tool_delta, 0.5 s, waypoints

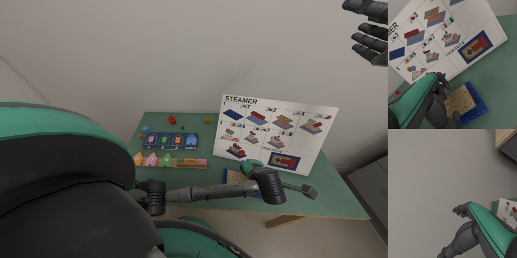R 324 44 332, -34 -15 93, 89 28 37, 96, tips 15 -12 123, 21 106 124, 4 106 125, -13 107 122, -28 104 102. L 209 520 204, -1 100 -2, -25 -2 -97, 35, tips 14 -12 110, 15 -82 112, 6 -44 73, -10 -39 64, -22 -40 57. Base. Head 34 44. Camera 578, -3 73 68, 100 4 0

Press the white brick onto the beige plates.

R500500500 L340442402477512536499t500500500i500499500m500500501r500499502l501501503 B500500500
